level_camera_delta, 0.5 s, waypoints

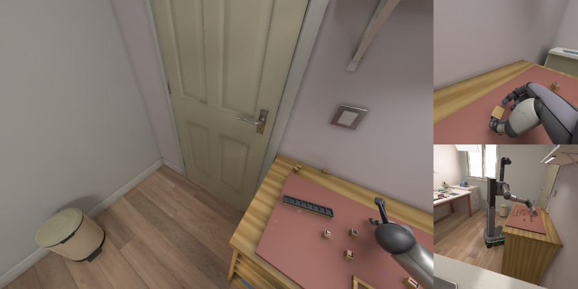R 569 547 229, 19 75 63, 96 0 -28, 22, tips 13 15 104, 13 63 105, 6 37 61, -8 34 54. Base. Head 0 40. Camera 1441, 0 64 77, 100 0 0

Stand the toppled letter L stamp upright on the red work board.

R498488504454448501501t500499500i500500500m500500501r500500501 B500500500 E500500
